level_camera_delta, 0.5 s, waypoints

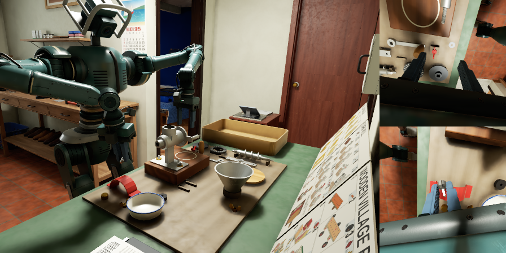R -218 337 798, 11 98 17, 97 -6 -25, 15. L -10 286 1076, 0 100 0, -77 0 64, 62. Base. Camera 450, 1 27 96, 100 -3 0

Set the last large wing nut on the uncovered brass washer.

R528499545482432479494 L500500500500500500501 B500500500
